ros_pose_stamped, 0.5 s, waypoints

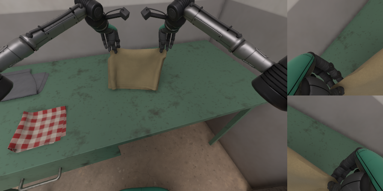R 677 -117 1017, 1 3 -100, 100 -1 1, 0, tips 16 42 123, 16 58 126, 4 54 124, -12 49 122, -28 50 109. L 687 99 1014, 0 -5 -100, -99 12 0, 2, tips 18 -39 124, 26 -56 126, 4 -56 126, -13 -48 122, -27 -51 109. Base. Head -3 42. Camera 130 -4 1311, 66 -4 -75, -5 -100 1
right_pose: {position: {x: 0.6768, y: -0.1167, z: 1.0170}, orientation: {x: -0.711, y: -0.703, z: -0.016, w: 0.008}}
right_gripper: {position: 0.0000}
right_thumb: {thumb_x: 0.0159, thumb_y: 0.0417, thumb_z: 0.1230}
right_index: {index_x: 0.0162, index_y: 0.0577, index_z: 0.1260}
right_middle: {middle_x: 0.0045, middle_y: 0.0543, middle_z: 0.1245}
right_ring: {ring_x: -0.0124, ring_y: 0.0487, ring_z: 0.1216}
right_little: {little_x: -0.0277, little_y: 0.0504, little_z: 0.1094}
left_pose: {position: {x: 0.6875, y: 0.0987, z: 1.0145}, orientation: {x: 0.665, y: -0.747, z: 0.017, w: 0.016}}
left_gripper: {position: 0.0019}
left_thumb: {thumb_x: 0.0182, thumb_y: -0.0392, thumb_z: 0.1236}
left_index: {index_x: 0.0258, index_y: -0.0560, index_z: 0.1258}
left_middle: {middle_x: 0.0037, middle_y: -0.0561, middle_z: 0.1260}
left_ring: {ring_x: -0.0127, ring_y: -0.0482, ring_z: 0.1219}
left_little: {little_x: -0.0271, little_y: -0.0509, little_z: 0.1089}
base: {forward: 0.0000, left: 0.0000, turn_left: 0.000}
head: {pan: -0.051, tilt: 0.734}

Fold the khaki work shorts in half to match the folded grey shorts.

right_pose: {position: {x: 0.6885, y: -0.1143, z: 1.0714}, orientation: {x: -0.679, y: -0.734, z: -0.015, w: 0.009}}
right_thumb: {thumb_x: 0.0194, thumb_y: 0.0677, thumb_z: 0.1102}
right_index: {index_x: 0.0194, index_y: 0.0369, index_z: 0.1174}
right_middle: {middle_x: 0.0044, middle_y: 0.0476, middle_z: 0.1209}
right_ring: {ring_x: -0.0124, ring_y: 0.0486, ring_z: 0.1216}
right_little: {little_x: -0.0276, little_y: 0.0503, little_z: 0.1094}
left_pose: {position: {x: 0.6835, y: 0.1014, z: 1.0696}, orientation: {x: 0.695, y: -0.719, z: 0.014, w: 0.013}}
left_gripper: {position: 0.0000}
left_thumb: {thumb_x: 0.0191, thumb_y: -0.0681, thumb_z: 0.1096}
left_index: {index_x: 0.0201, index_y: -0.0381, index_z: 0.1178}
left_middle: {middle_x: 0.0044, middle_y: -0.0461, middle_z: 0.1207}
left_ring: {ring_x: -0.0126, ring_y: -0.0481, ring_z: 0.1219}
left_little: {little_x: -0.0270, little_y: -0.0509, little_z: 0.1089}
base: {forward: -0.0002, left: 0.0001, turn_left: 0.000}
head: {pan: -0.049, tilt: 0.732}
